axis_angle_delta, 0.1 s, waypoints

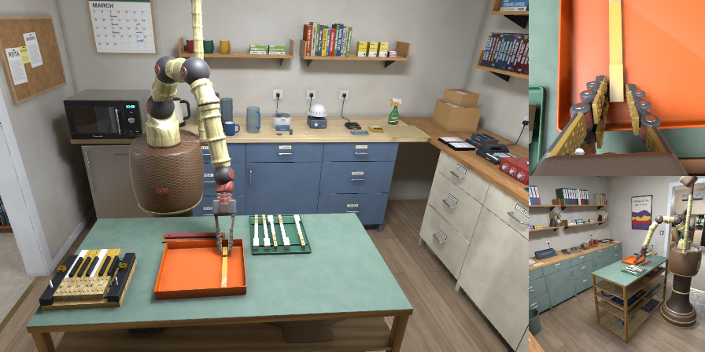R 612 306 37, 51 0 -86, 0 -100 1, 24. Base. Camera 1715 333 853, -90 10 -42, 10 99 2

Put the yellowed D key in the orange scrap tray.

position: 0.0 -0.1 0.1; rotation: -0.32 -0.94 -0.11 0.4; gripper: 3.0
base: 0.0 0.0 0.0
